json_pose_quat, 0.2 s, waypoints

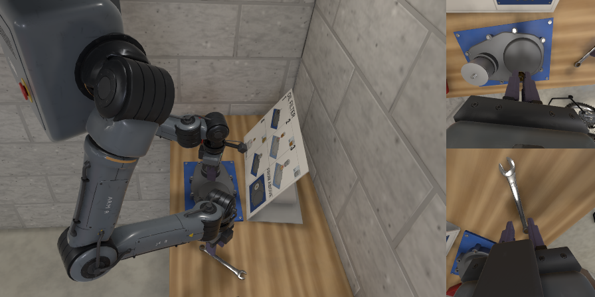R 232 -264 902, 0 0 -100, -97 -23 0, 30. L 348 -76 979, 0 0 -100, -75 -67 0, 12. Base. Camera -156 -711 1879, 47 55 -69, 80 -59 7
{"right": {"position": [0.232, -0.264, 0.902], "rotation": [0.001, -0.783, 0.622, 0.000], "gripper": 0.030}, "left": {"position": [0.348, -0.076, 0.979], "rotation": [0.001, 0.913, -0.409, 0.002], "gripper": 0.012}, "base": [0.000, 0.000, 0.000]}

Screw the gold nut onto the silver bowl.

{"left": {"position": [0.351, -0.072, 0.985], "rotation": [0.001, 0.923, -0.385, 0.002], "gripper": 0.000}}
